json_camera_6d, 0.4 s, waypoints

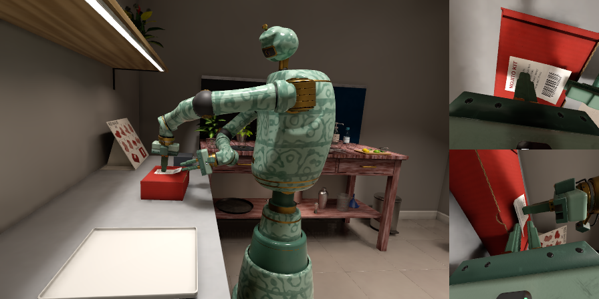R -186 78 1160, -98 22 -1, -22 -96 -18, 14. L -272 87 1148, -14 96 25, 99 13 6, 0. Base. Camera 384, 5 -98 -17
{"right": {"position": [-0.186, 0.078, 1.160], "rotation": [0.049, 0.177, -0.983, -0.216, -0.959, -0.183], "gripper": 0.014}, "left": {"position": [-0.272, 0.087, 1.148], "rotation": [-0.027, -0.258, 0.966, 0.990, 0.125, 0.061], "gripper": 0.000}, "base": [0.000, 0.000, 0.000]}

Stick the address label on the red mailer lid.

{"right": {"position": [-0.184, 0.052, 1.232], "rotation": [0.048, 0.177, -0.983, -0.216, -0.959, -0.184], "gripper": 0.017}, "left": {"position": [-0.272, 0.092, 1.148], "rotation": [-0.027, -0.257, 0.966, 0.991, 0.123, 0.060], "gripper": 0.000}, "base": [0.000, 0.000, 0.000]}
